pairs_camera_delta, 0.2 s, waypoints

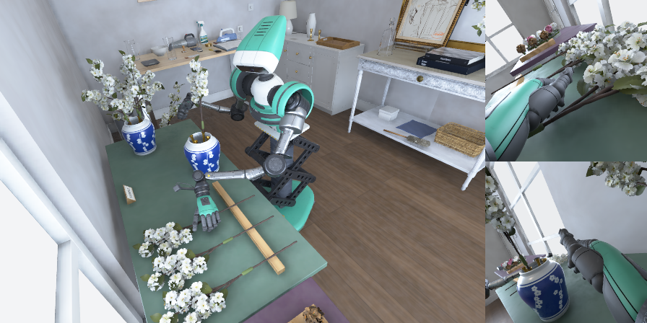R -290 -262 1419, 58 67 -45, -69 12 -71, 0, tips 64 96 79, 23 64 95, 5 66 100, -12 62 95, -30 56 82. L -157 283 1039, 2 97 25, -39 -22 89, 0, tips 64 -95 80, 22 -64 95, 5 -66 100, -12 -61 95, -30 -56 82. Base. Camera 1591, -9 -80 -60

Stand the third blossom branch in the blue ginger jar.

R: thumb thumb_x=+0 thumb_y=+0 thumb_z=+0 index index_x=+0 index_y=+0 index_z=+0 middle middle_x=+0 middle_y=+0 middle_z=+0 ring ring_x=+0 ring_y=+0 ring_z=+0 little little_x=+0 little_y=+0 little_z=+0 | L: position x=+1 y=+3 z=+3 thumb thumb_x=+0 thumb_y=-1 thumb_z=+0 index index_x=+0 index_y=+1 index_z=+0 middle middle_x=+0 middle_y=+0 middle_z=+1 ring ring_x=+0 ring_y=+0 ring_z=+0 little little_x=+0 little_y=+0 little_z=+0 | base forward=+0 left=+0 turn_left=+0.0
